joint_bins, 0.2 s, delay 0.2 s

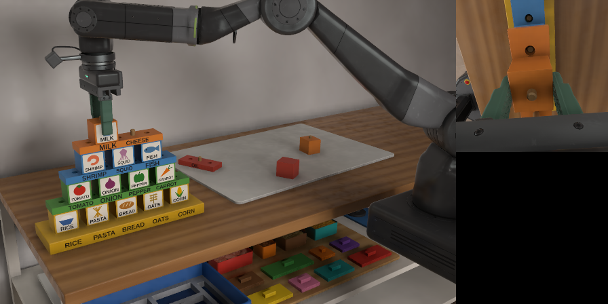R joints -59 64 22 1 94 -31, 490 595 234, -1 1 -100, 100 -1 -1, 43. Torso joints 531. Base. Camera -519 956 541, 78 -53 -33, -55 -83 1

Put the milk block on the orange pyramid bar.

128 128 127 128 128 128 140 128 128 128 128
